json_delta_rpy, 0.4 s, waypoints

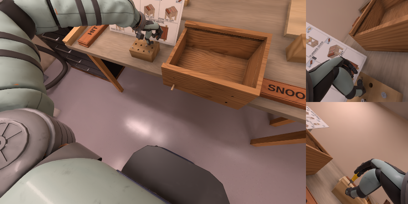R 568 -274 868, 68 19 -71, 69 18 71, 43, tips 13 12 105, 18 67 106, 4 67 105. L 636 291 771, 0 0 -100, -90 44 0, 10, tips 14 -23 91, 15 -56 92, 5 -36 62. Base. Head 27 50. Camera 223 35 1178, 29 29 -91, 43 -89 -15

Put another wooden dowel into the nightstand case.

{"right": {"position": {"x": -0.2, "y": -0.2, "z": 0.2}, "thumb": {"thumb_x": -0.4, "thumb_y": -0.1, "thumb_z": 0.0}, "index": {"index_x": 0.0, "index_y": 0.2, "index_z": 0.0}}, "left": {"position": {"x": -0.2, "y": 0.7, "z": -4.6}, "rotation": {"roll": 0.1, "pitch": 0.0, "yaw": 0.0}, "grip": 0.10, "thumb": {"thumb_x": 0.5, "thumb_y": -2.5, "thumb_z": 0.0}, "index": {"index_x": 0.5, "index_y": 2.6, "index_z": 0.0}, "middle": {"middle_x": 0.0, "middle_y": -0.1, "middle_z": 0.2}}, "base": {"forward": -0.2, "left": -0.1, "turn_left": 0.0}, "head": {"pan": -0.1, "tilt": 0.0}}
